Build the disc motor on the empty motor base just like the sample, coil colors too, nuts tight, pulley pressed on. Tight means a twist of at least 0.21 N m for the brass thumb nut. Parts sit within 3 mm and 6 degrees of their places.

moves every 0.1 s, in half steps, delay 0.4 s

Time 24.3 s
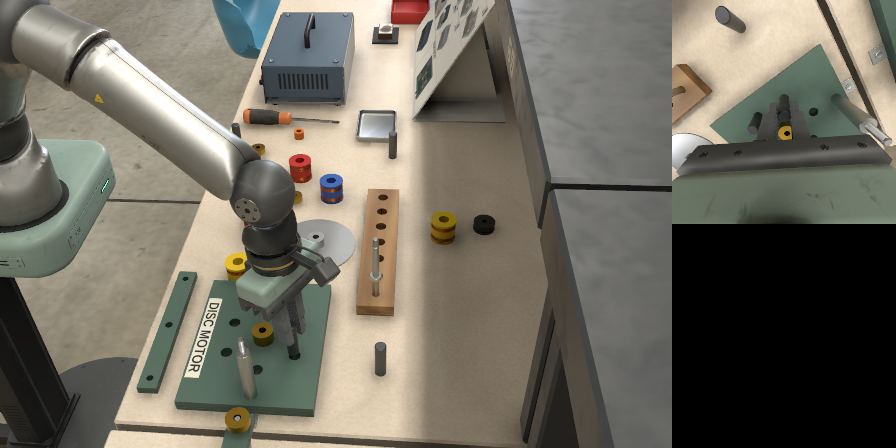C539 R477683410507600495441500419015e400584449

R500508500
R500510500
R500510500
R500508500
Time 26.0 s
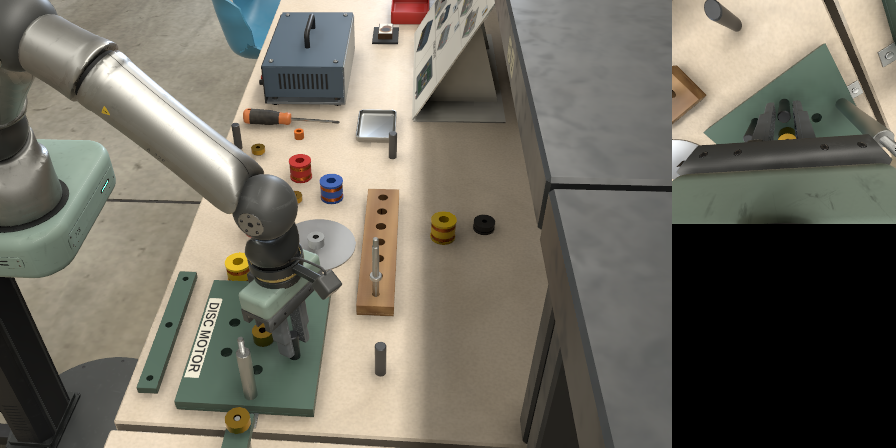C539 R477688410507600495441500419023e401586448

R502442520501500502500
R504444544
R509454567
R513470587501500502500e494474536
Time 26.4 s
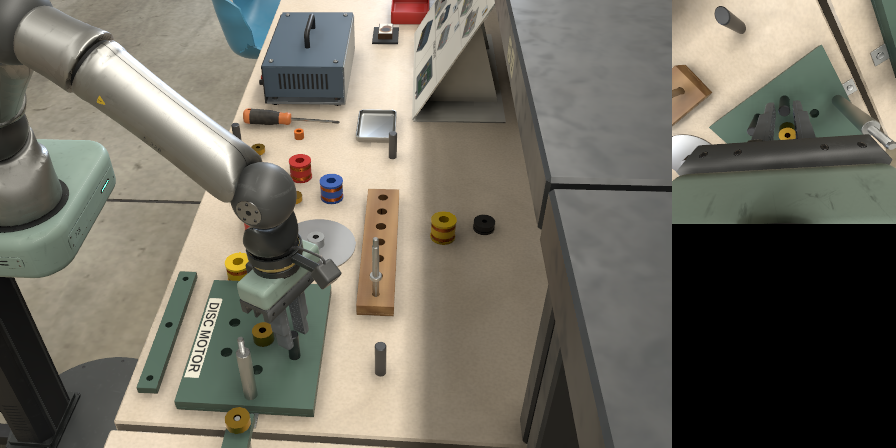C539 R478682410508600495441500419023e400584449

R513486597502500503511
R513498601
R510504603501500502500
R505506603
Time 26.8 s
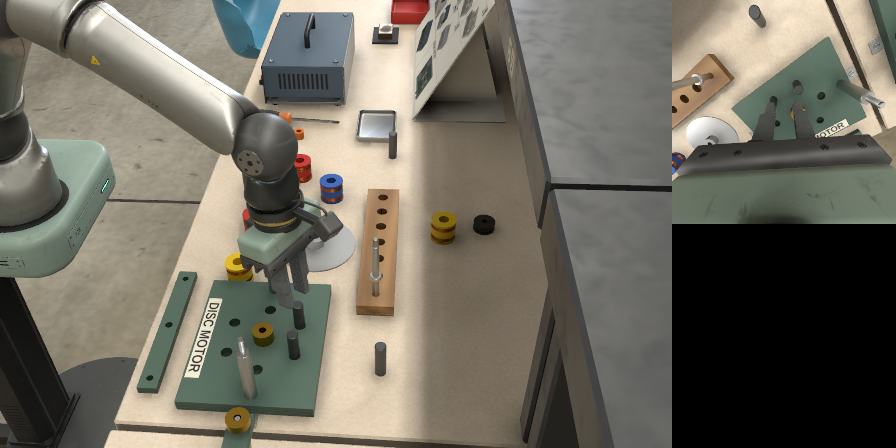C539 R479670419507600495441500419023e398578456

R498508600502500503500
R489510601
R481510600
R472508599501500502500
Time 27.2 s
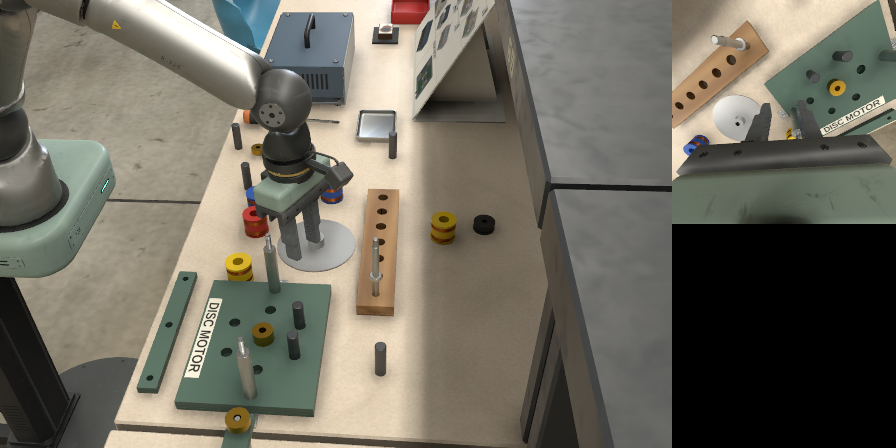C539 R481669442505600496441500419034e398574465

R466508596502500503500e484482529
R462508594504500502500
R456510593504500502500
R453508593
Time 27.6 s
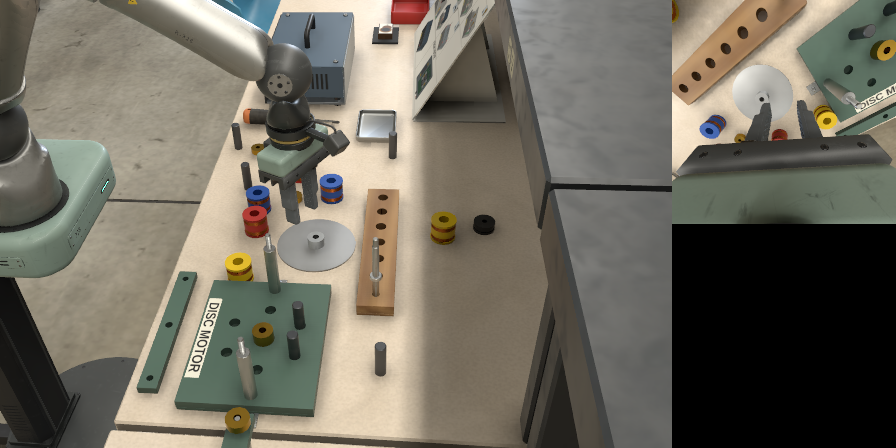C539 R479671464504600497441500419034e398569474

R448508589502500503500
R446508586
R445510584
R443512582501500502500
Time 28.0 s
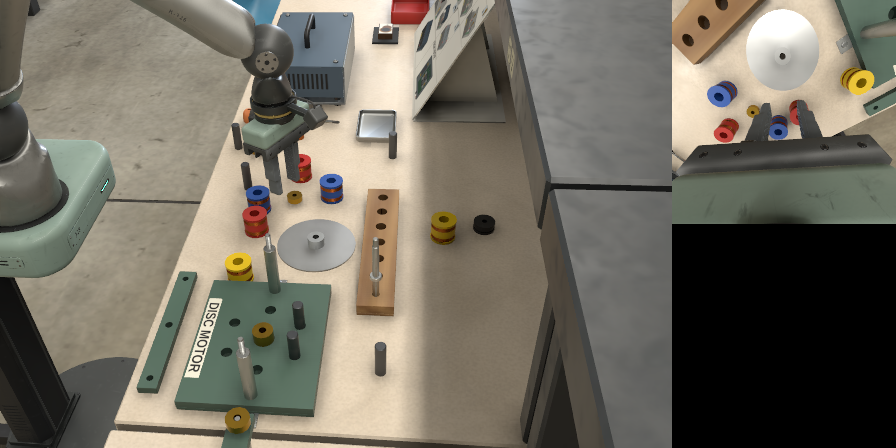C539 R471673485503600498441500419034e393565481

R452518567
R470526544
R485522523501500502500
R494510509
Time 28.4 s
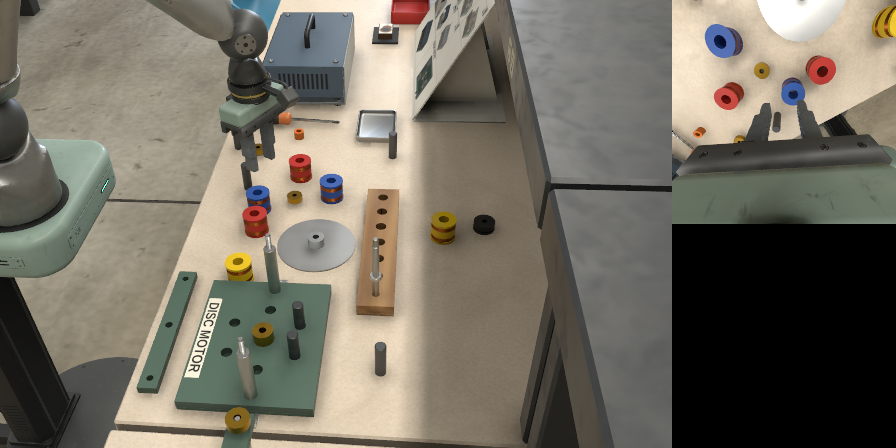C539 R459675505501600499441500419034e388561490

R498502501
hold
hold
R500522500
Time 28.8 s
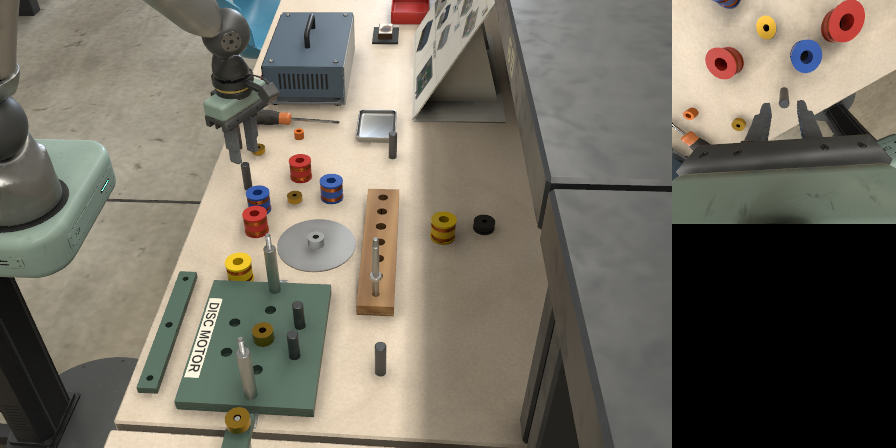C539 R451680515500600500441500419034e387561493

R502544499
R502548499
R500536500
R500518500
hold
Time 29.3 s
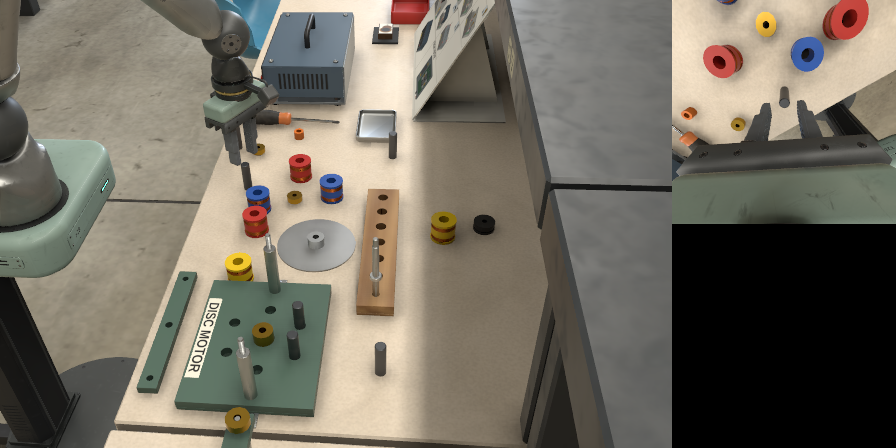C539 R451682516500600500441500419034e389561493

R498500501
R500500500500498500466
hold
hold
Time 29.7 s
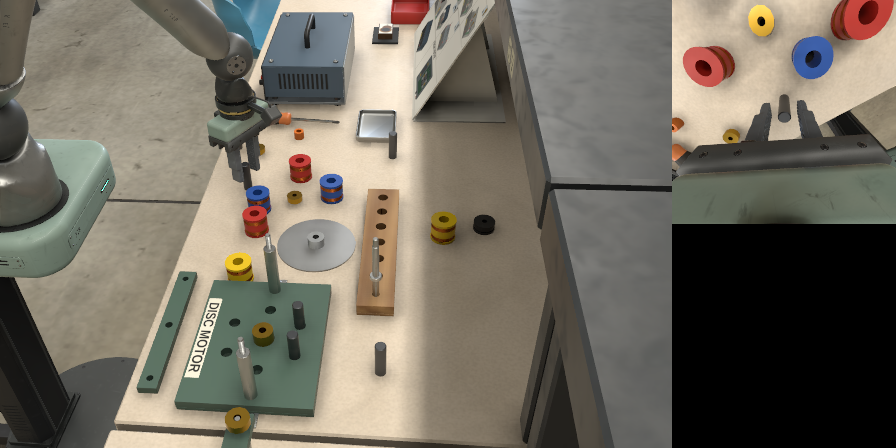C539 R451690515500600500441500419034e395564493

hold
hold
hold
R498480497500502500500
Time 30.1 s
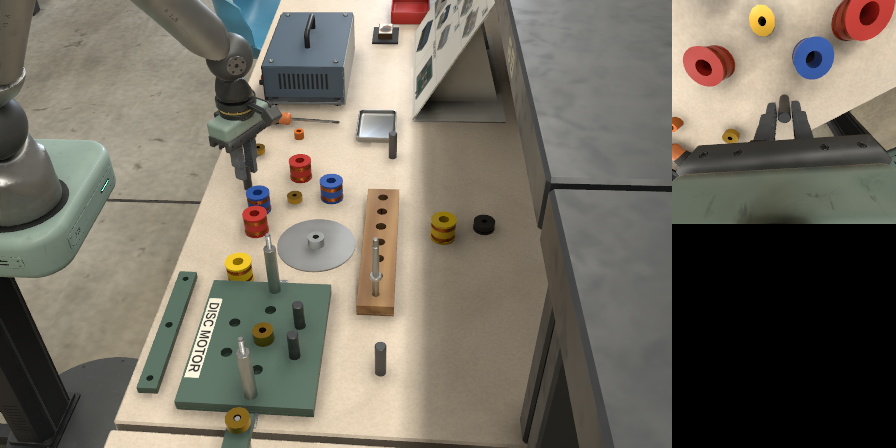C539 R451690515500600500441500419015e395564493

R497458490
R493444466500508500500
R488440439500514500500
R483448418500518500500
R482458407500522500500
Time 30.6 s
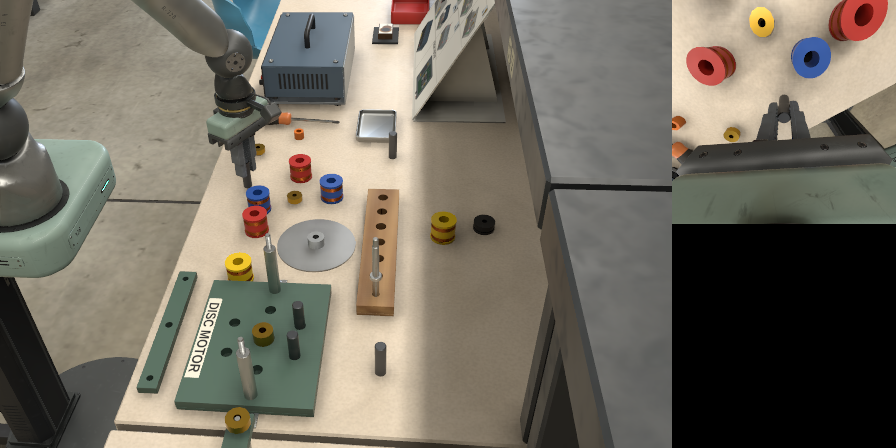C539 R451687515500600500441500419015e393563493

R488464401501524502500
R492466400500524500500
R501468398498524501500
R506468399498526501500
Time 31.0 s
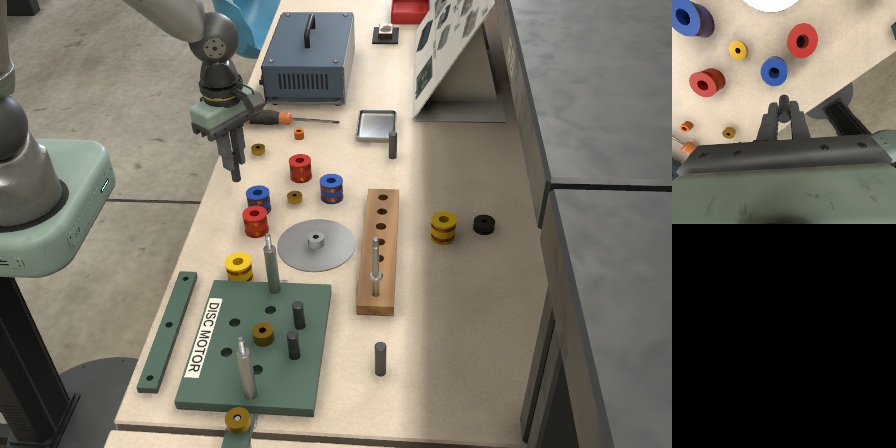C539 R448675500501600500432500427015e380558492

R518466401500526500500
R524466404500526500500e513508466
R533468405498526501500e521512460
R538466406498524501500
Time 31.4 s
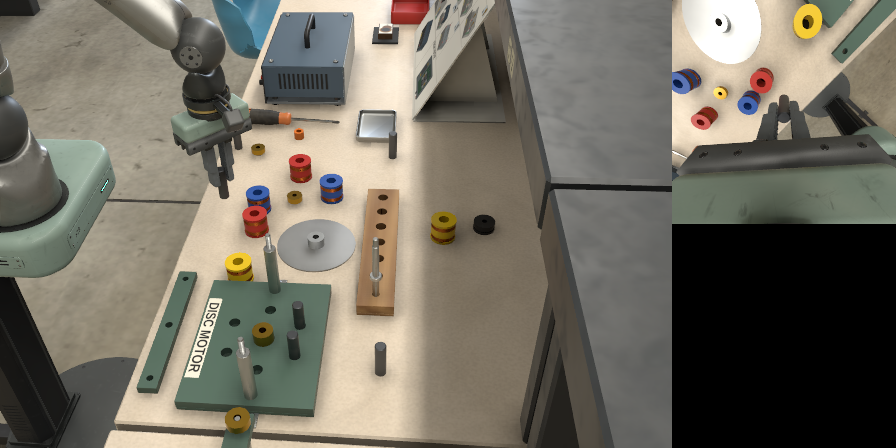C539 R447667478500600500420500441015e374557490

R543466410499522498500
R547470412499522498500
R549478418500520500500
R546488427500516500500
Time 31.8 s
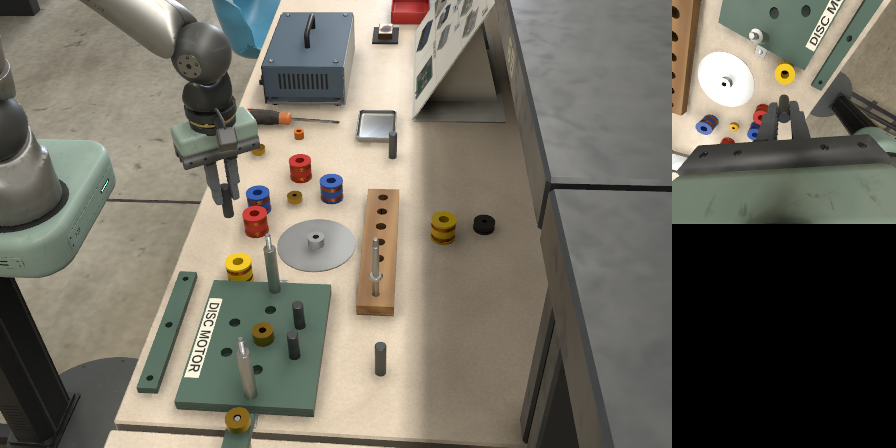C539 R453660457500600500409500458015e377559483

R531512451499510498500
R516538474
R507568490
R503592498
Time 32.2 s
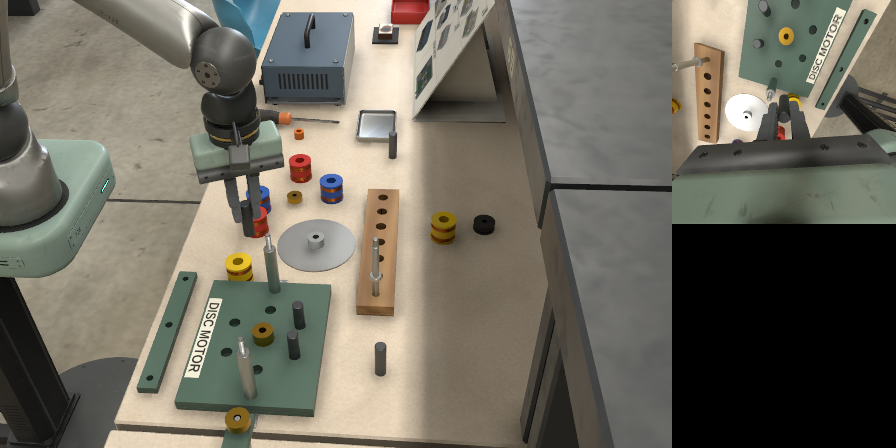C539 R464654438500600501404500473015e385564474

R501596502
R500586503e524524475
R498564501
R499542498500502500500
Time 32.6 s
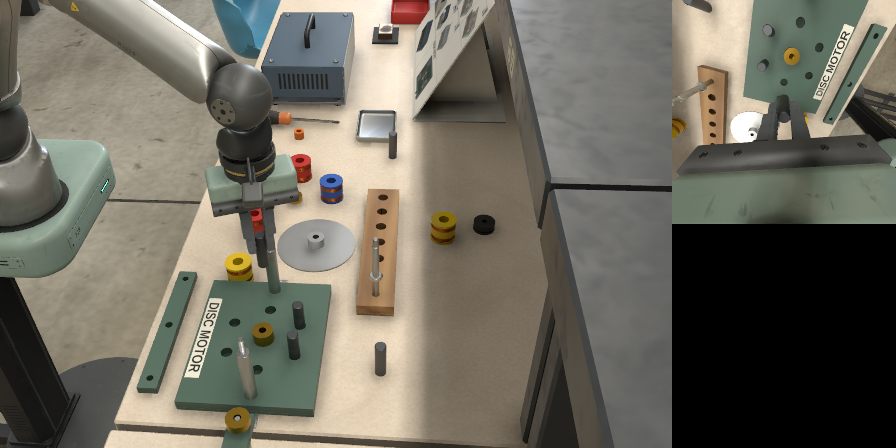C539 R467665432500600500403500475015e392568468

R498520501
hold
R500498500
hold
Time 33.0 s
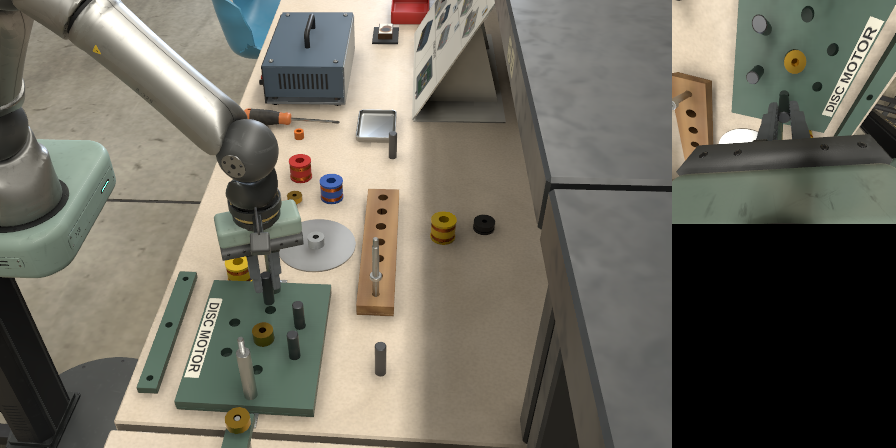C539 R467682432500600500403500476015e397574463

hold
R500504500
R500508500
R500510500
R500508500
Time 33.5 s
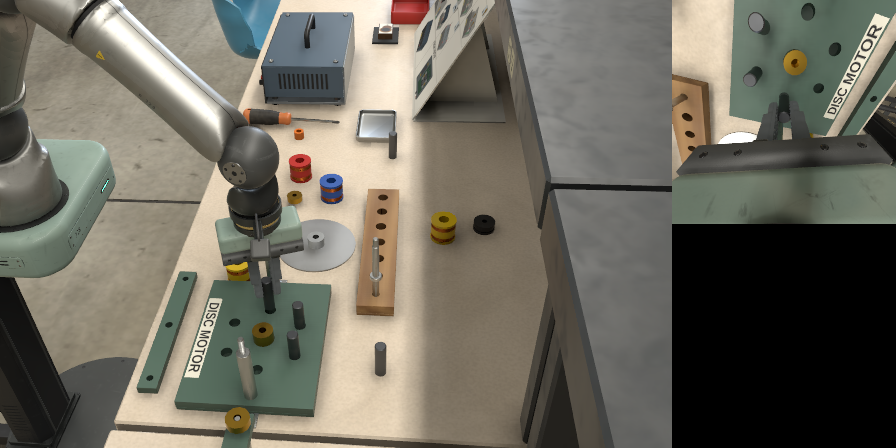C539 R467683432500600500403500476015e398574463

R500508500
R500508500
R500508500
R500508500
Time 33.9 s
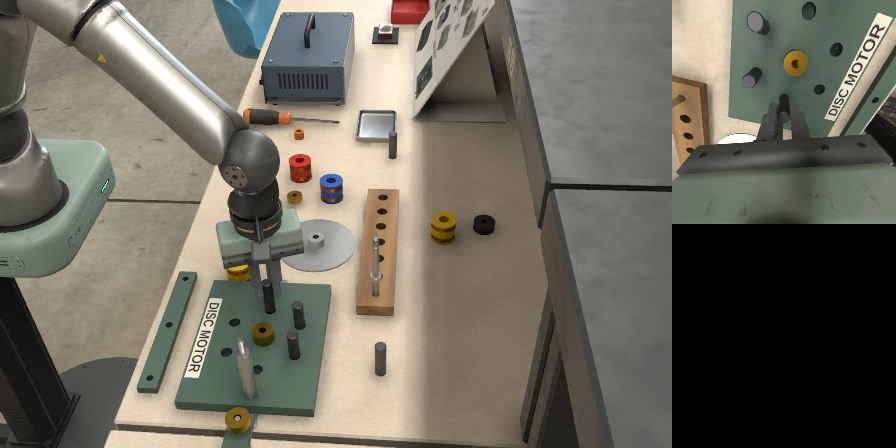C539 R467685432500600500403500476015e399575463

R500508500
R500508500
hold
hold
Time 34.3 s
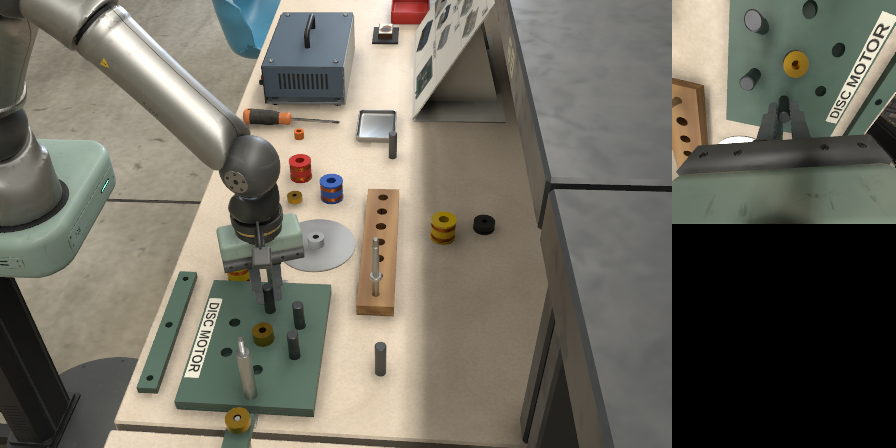C539 R467687432500600500403500476015e400576462

R500502500500500500510
R500502500500500500508
hold
hold
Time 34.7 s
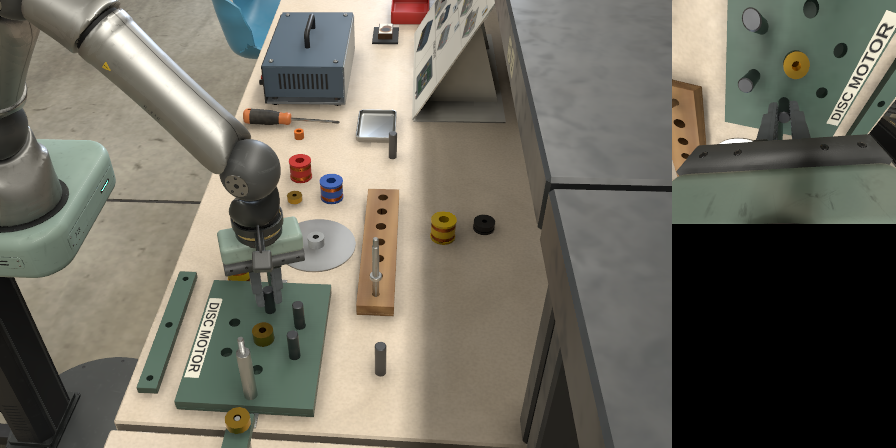C539 R467688432500600500403500476015e400576462

R500490500
R500472500
R503458498500498500500
R511456492497494500500
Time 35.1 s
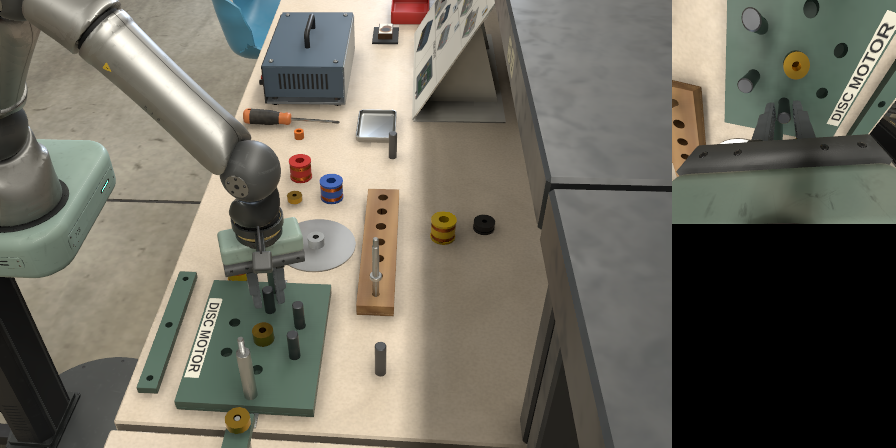C539 R467688432500600500403500476023e400576462

R528464480494488499500
R550476467493478497500
R561488458490470497500
R562496456489468495500
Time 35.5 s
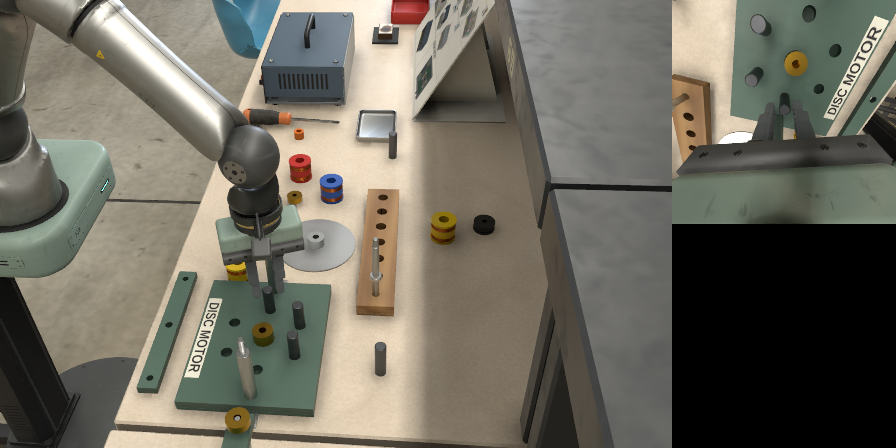C539 R468682432500600500403500475023e398574463

R560496457488468494511
R560496457488466494500
R560496460490466493500
R560498460490466490500e519536472
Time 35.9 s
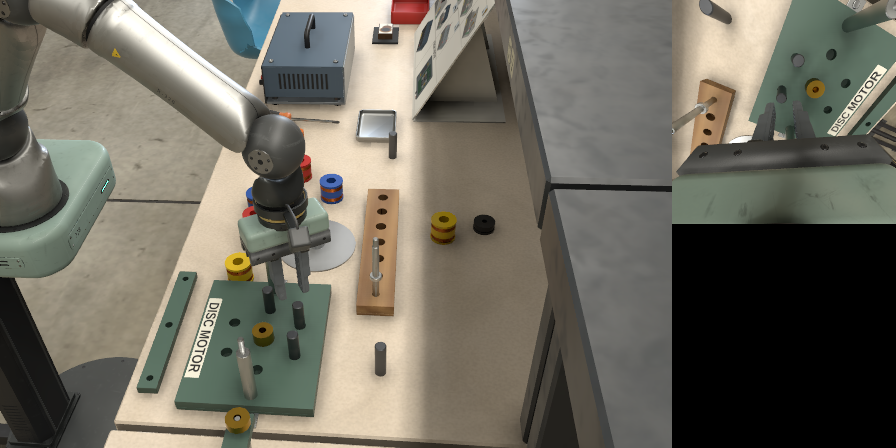C539 R479677424503600494409500458023e402578461

R563498457490468490500e519540469
R566500455490468490500
R559508462491474491500
R542518472495482494500
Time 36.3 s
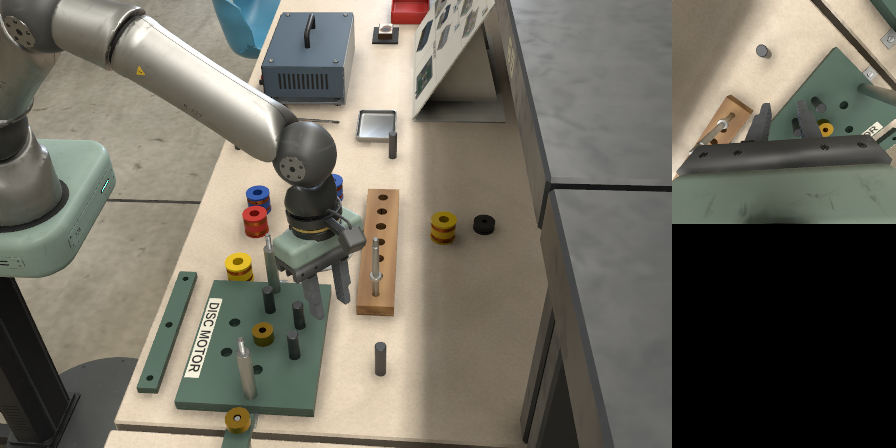C539 R492676415510599488423500436034e408585457

R526518484498490497500
hold
hold
hold
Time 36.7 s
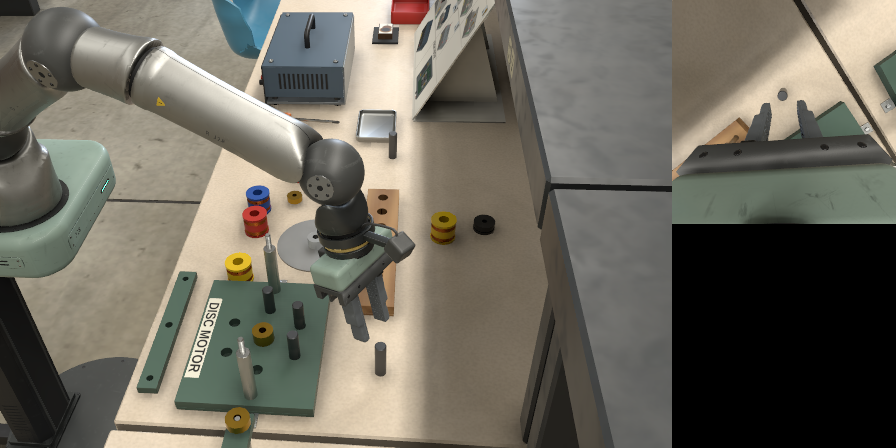C539 R505677406519597485439500421034e413595451

hold
R500524500
R500546500
R501548502
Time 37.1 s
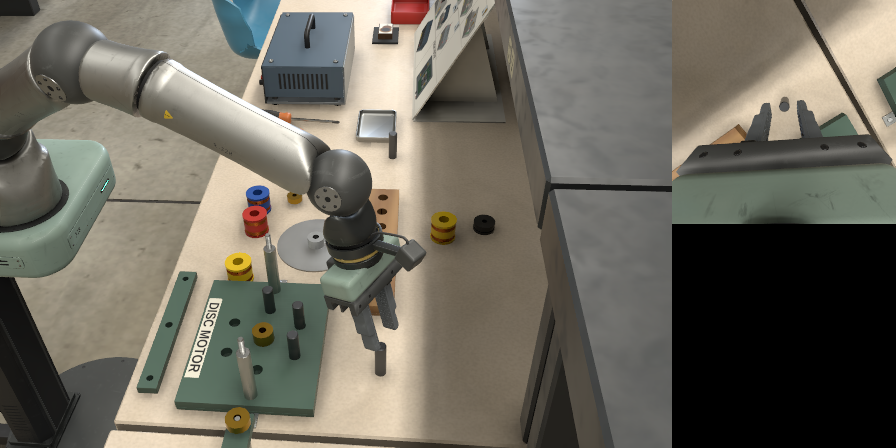C539 R507679405521597485441500419034e415599449

R501534502
R500518500
hold
hold
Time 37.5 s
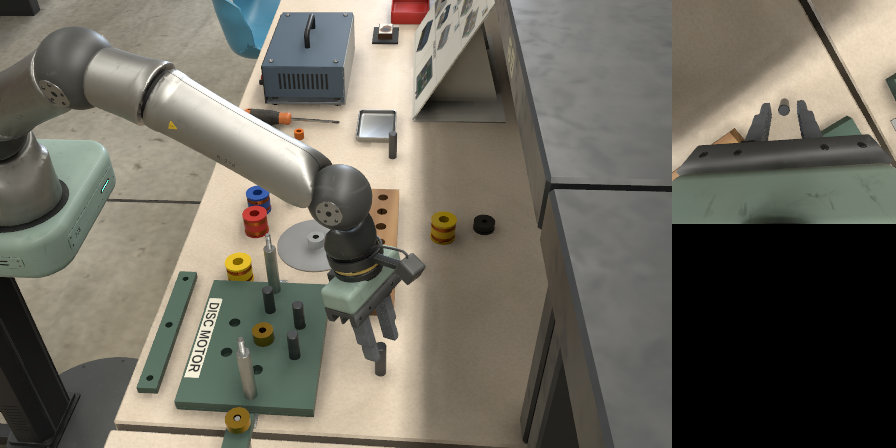C539 R507686405521597485441500419034e416600449

R500500500500500500466
hold
hold
hold
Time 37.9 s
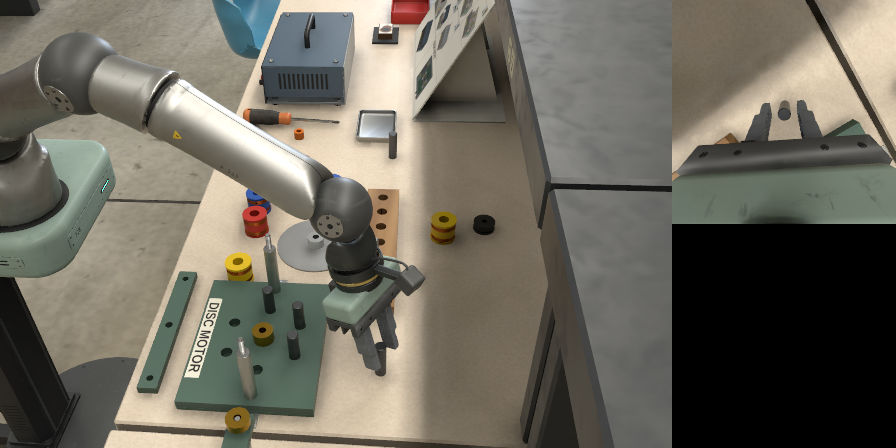C539 R507689405521597485441500419034e417602448

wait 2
R500482500
R500458500
R498430501
R496410501
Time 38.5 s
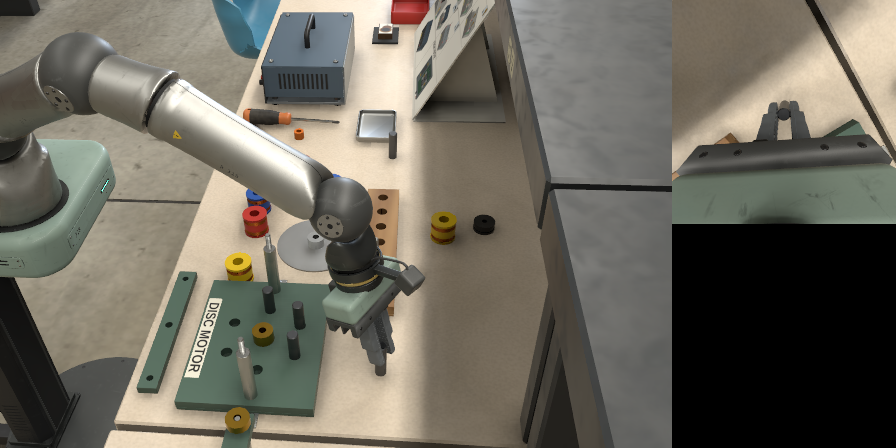C539 R507689405521597485441500419015e417602448

R492400503
R488398504
R480406507
R473420510e467460509
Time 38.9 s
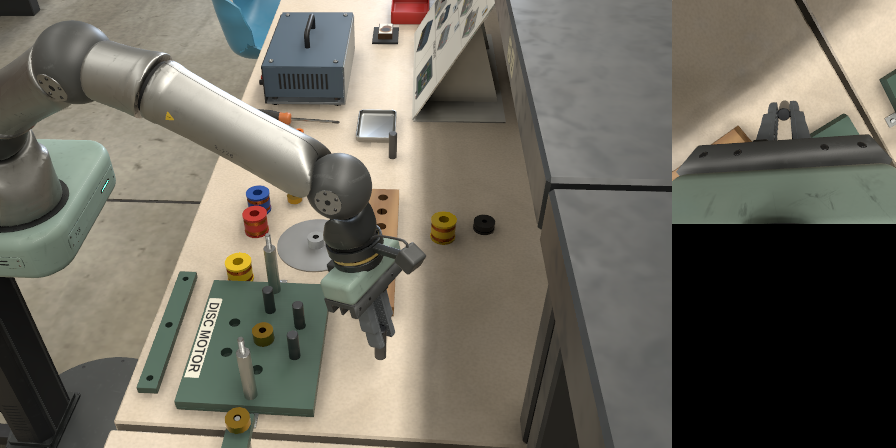C539 R507678405521597485441500419015e415599449

R463450514
R453484517
R440518519
R426542516
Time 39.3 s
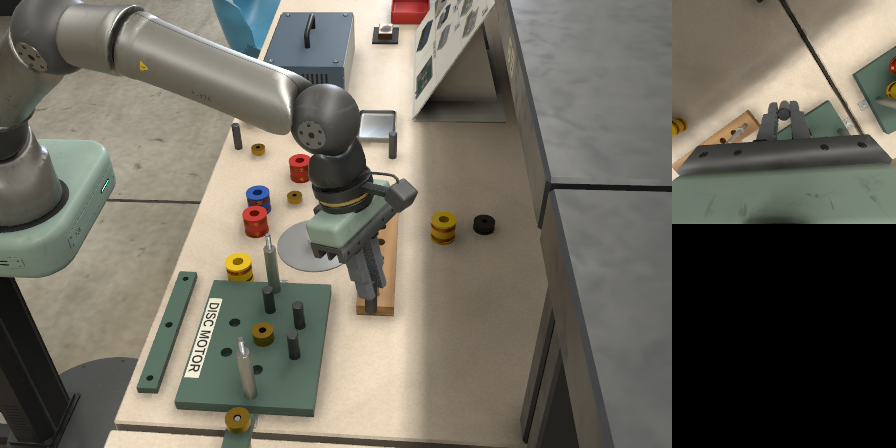C539 R504656406521597485441500419015e411590453

R417554505
R417558493
R417560481
R423560474
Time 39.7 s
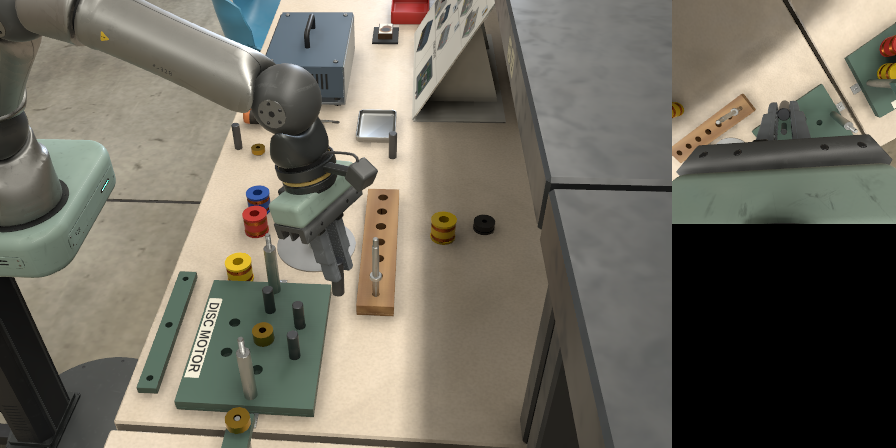C539 R492655410521597484441500419015e401580455

R438564476
R454566481
R473554490
R489536495
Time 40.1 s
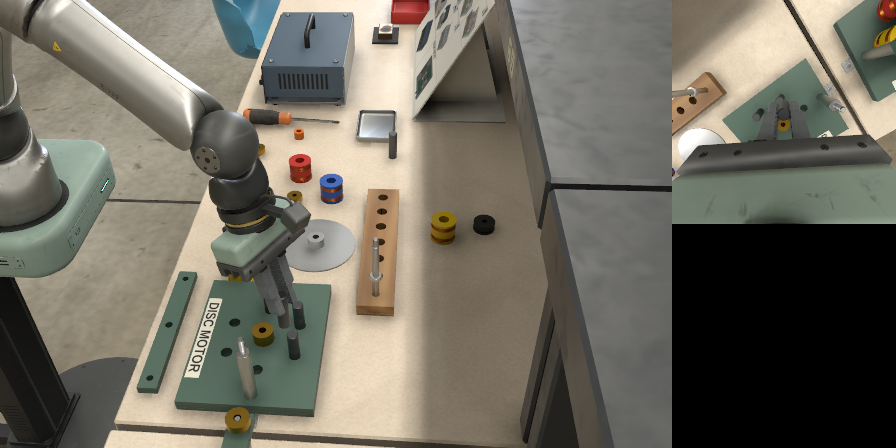C539 R474669408521597485441500419015e390573456

R497518500
hold
hold
hold
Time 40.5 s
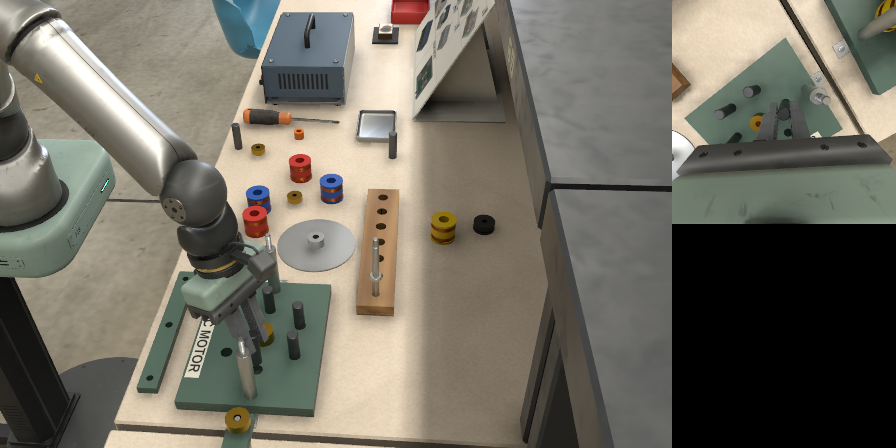C539 R465681404521597485441500419015e388574453

R500500500
R500504500
R500508500
R500510500
R500508500
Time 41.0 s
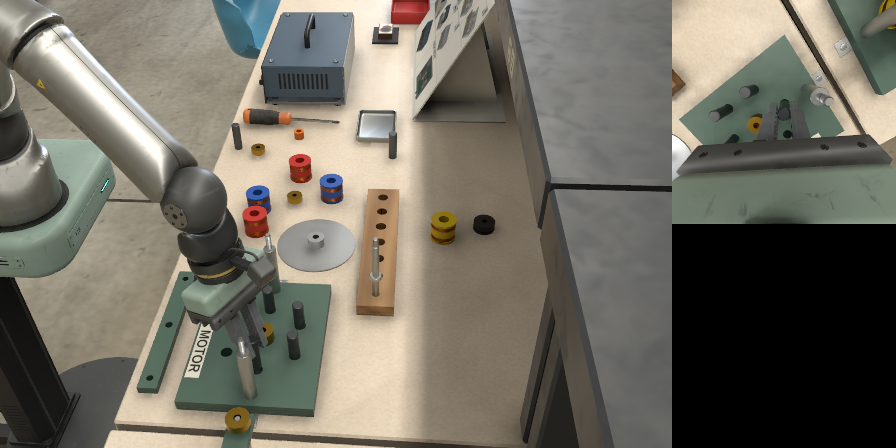C539 R465683404521597485441500419015e388575452

R500508500
R500508500
R500508500
R500510500e496506491
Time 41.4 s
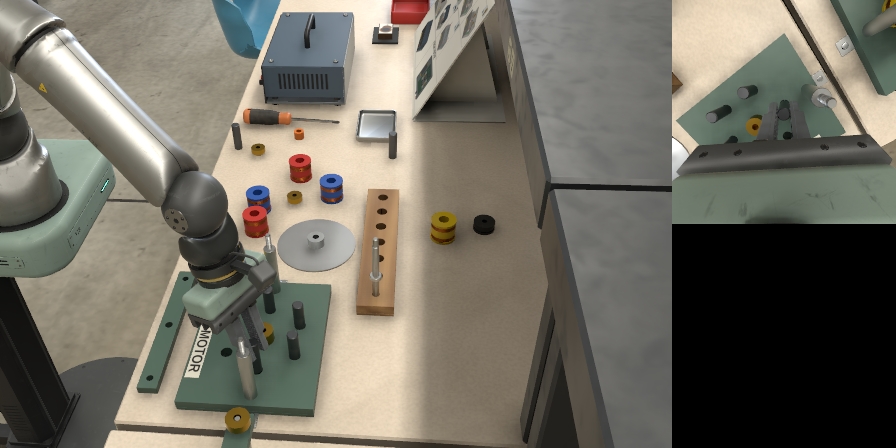C539 R465684404521597485441500419015e389576451

R500510500e496506491
R499508498e499504496
Re502500499
hold
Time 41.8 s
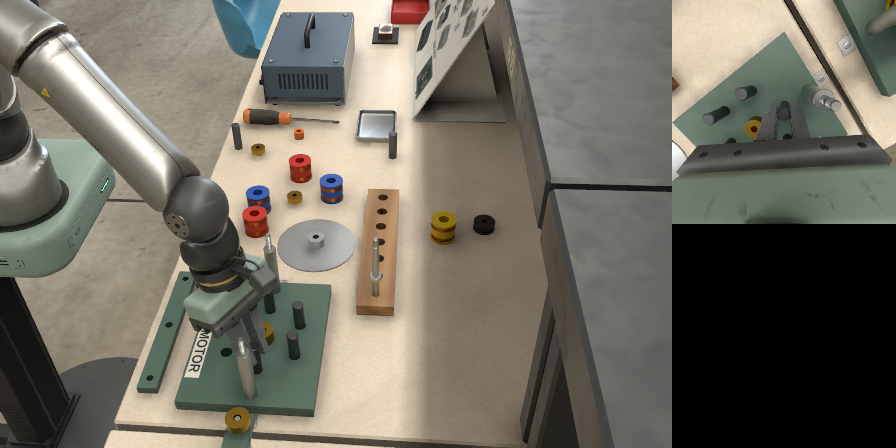C539 R465686404521597485441500419015e390576451

hold
hold
R500500500
hold
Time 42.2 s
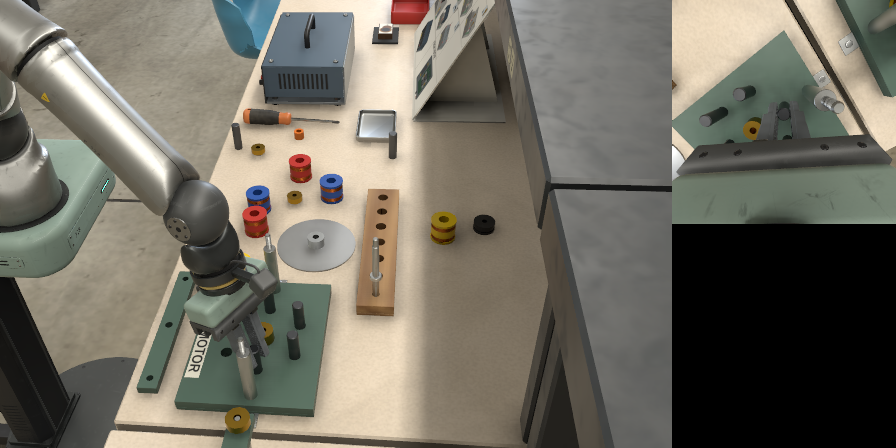C539 R465687404521597485441500419015e389577450

hold
hold
R500500500500500500510
R500500500500500500508
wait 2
R500494500
R500476500
R498460504
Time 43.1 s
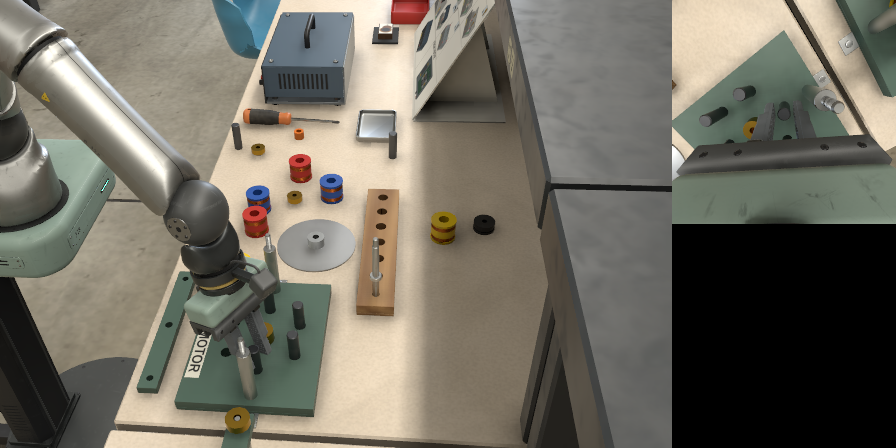C539 R465687404521597485441500419023e389577450

R491458514
R482464533501498502500
R466478562
R455490584502500503500
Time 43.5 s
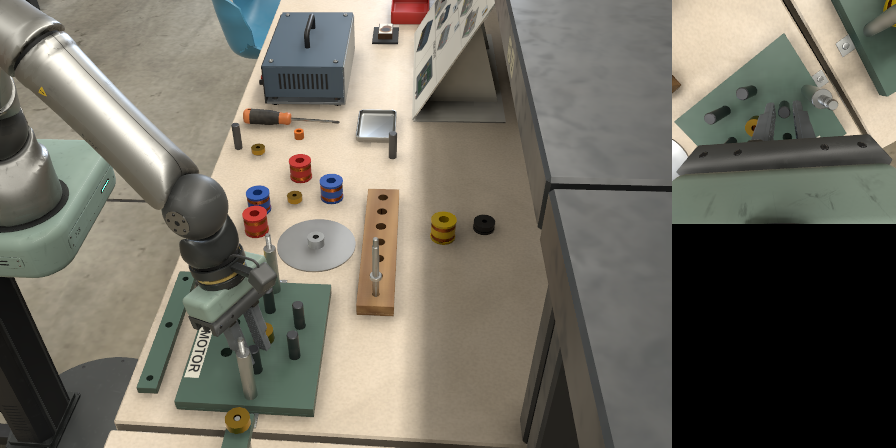C539 R465684404521597485441500419023e389576450

R450496595503500505500
R451498597503500505511
R454500600503500505500
R456500600503500505500
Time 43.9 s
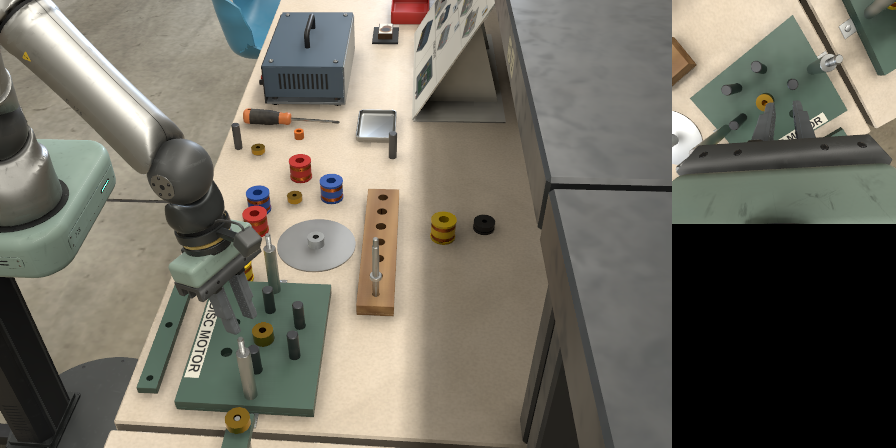C539 R459677414520597485441500419023e383570457

R460500602503500505500
R464498604506500505500
R469500604506500505500
R473500606505500506500
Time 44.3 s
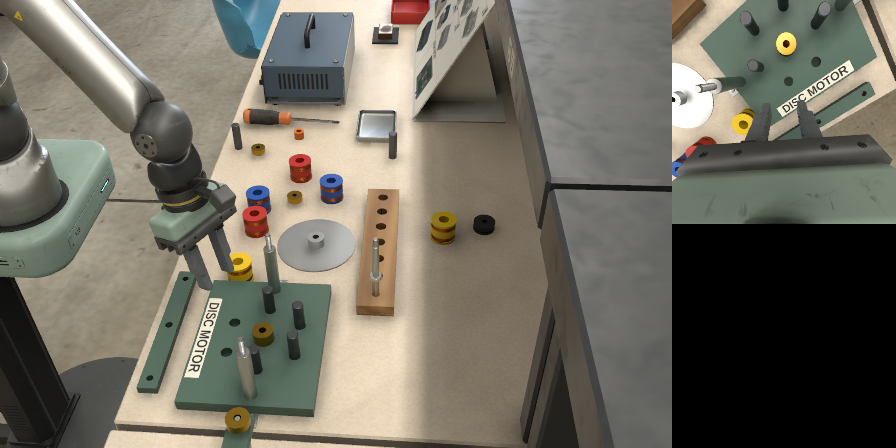C539 R448677436517598487441500419034e377562471

R477500608505500506500
R481500607503500505500
R484500608503500505500
R488498610505500506500
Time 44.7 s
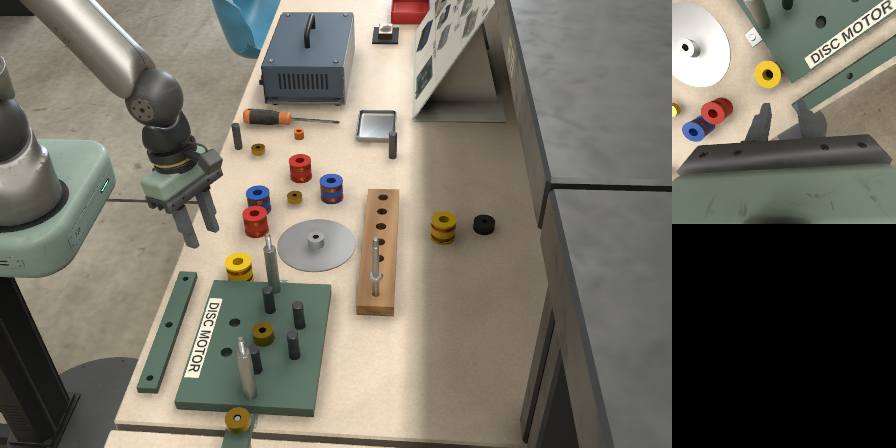C539 R441677459514599490441500419034e371557484

R492498609506500505500
R497500608506500505500
R502500609505500506500
R505500610503500505500e529504496
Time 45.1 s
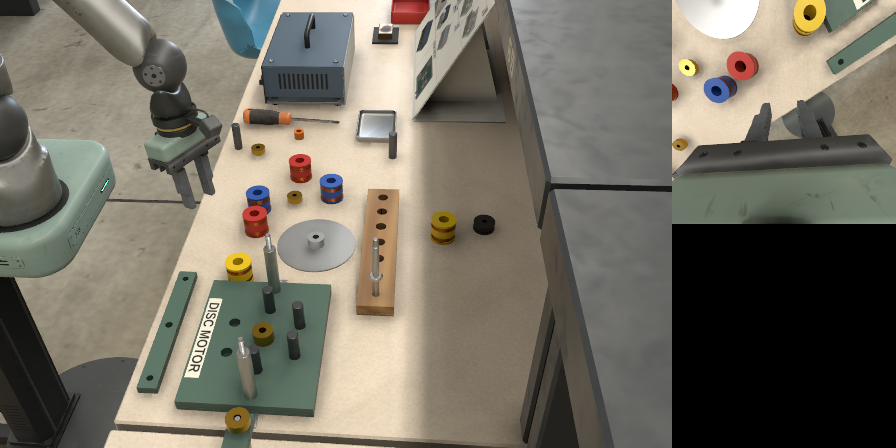C539 R437677483510599492441500419034e367555493

R509500609505500504500e537508493
R514498608505500504500
R518500610503498505500
R520500606504500505500
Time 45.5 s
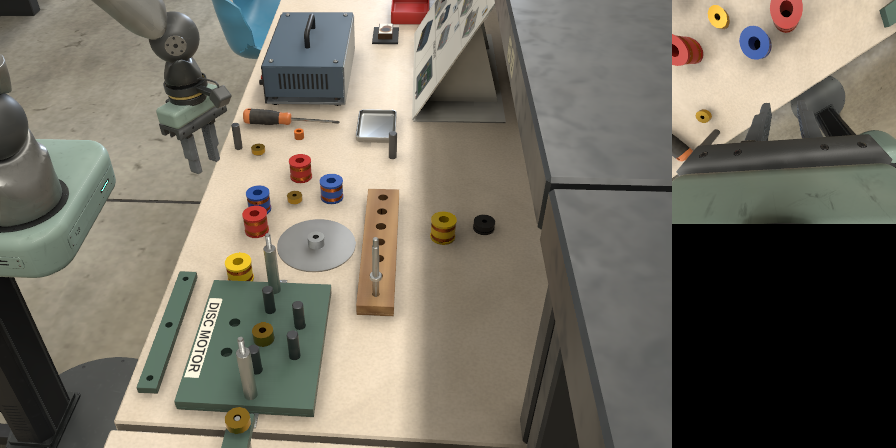C539 R436676508505600495441499419034e368555497

R523502604505500504500
R520508594504500502500
R515518566
R508522536
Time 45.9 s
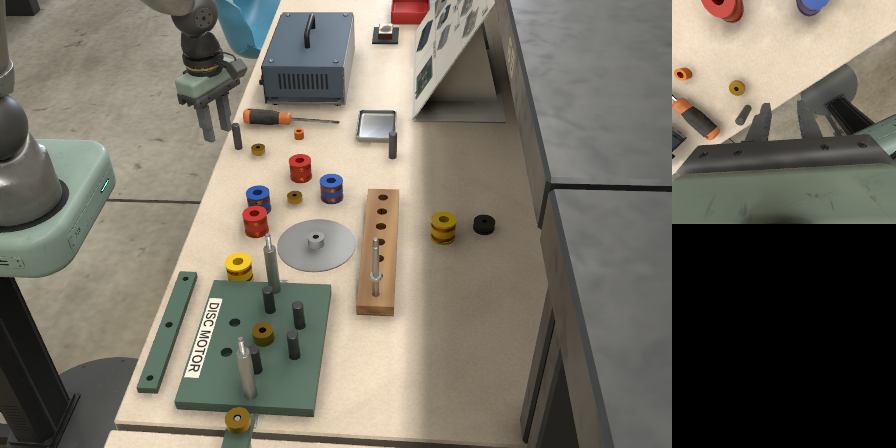C539 R439676532502600498441499419034e378558496

R503512515
hold
hold
hold
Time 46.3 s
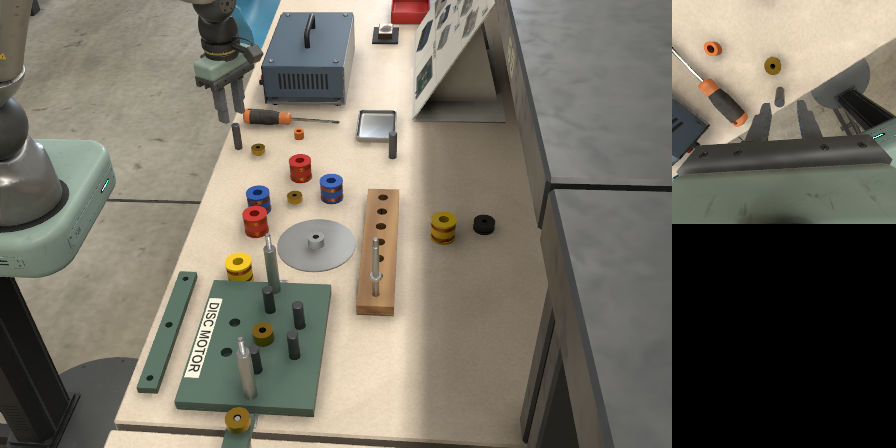C539 R443679549500600499441500419034e392562500

R502524499501500502500
R500546497
R502548499
R500534500
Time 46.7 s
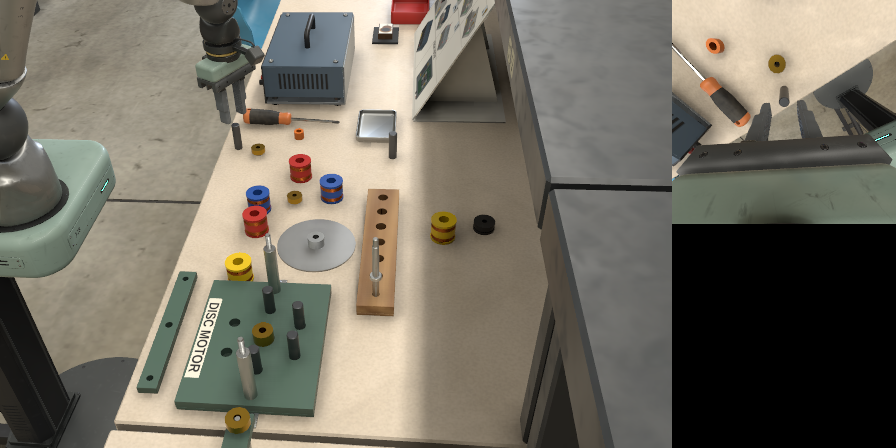C539 R443680550501600500441500419034e394563501

R500518500
hold
hold
R500500500500500500466
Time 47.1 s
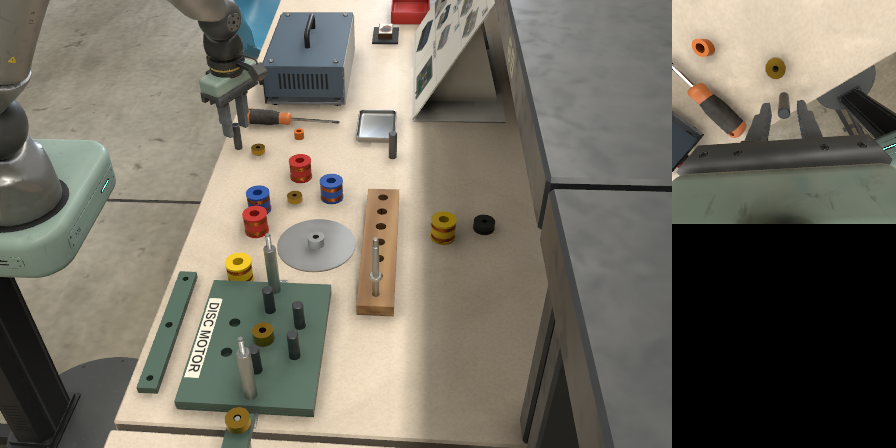C539 R443688550500600500441500419034e399566502

hold
hold
hold
hold
